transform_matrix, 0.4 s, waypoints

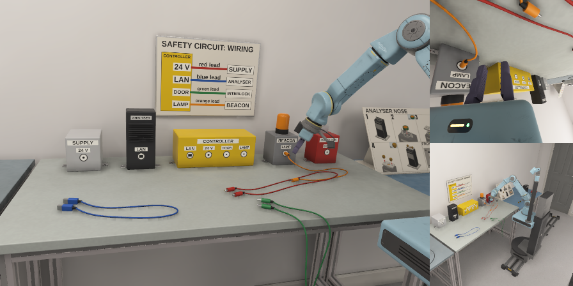R 580 253 918, 23 35 -91, -83 56 0, 26. Base. Camera -461 850 1230, 93 -26 -25, -26 -96 6
matrix: -0.512 -0.827 0.232 0.580 -0.751 0.562 0.347 0.253 -0.417 0.004 -0.909 0.918; gripper: 0.026
base: 0.000 0.000 0.000

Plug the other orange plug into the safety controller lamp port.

matrix: -0.132 -0.990 0.056 0.542 -0.895 0.143 0.423 0.262 -0.427 0.006 -0.904 0.909
